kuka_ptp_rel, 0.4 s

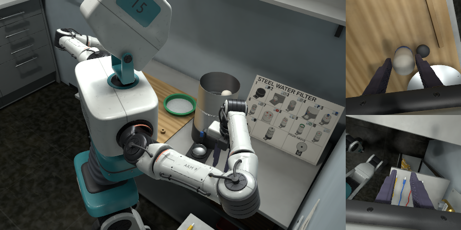R joints 129 63 -115 130 -71 88 -151, 332 -254 273, 0 0 -100, 54 -84 0, 32. L joints 98 110 -119 115 -103 72 -68, 243 521 69, 0 1 -100, -97 -24 0, 56. Torso joints 384. Base. Camera -148 -803 1119, 34 67 -66, 91 -41 5

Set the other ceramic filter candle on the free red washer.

L: PTP_REL {A1 -0.02, A2 -0.06, A3 -0.06, A4 -0.06, A5 -0.01, A6 -0.06, A7 0.02}
L: GRIP(15.7)
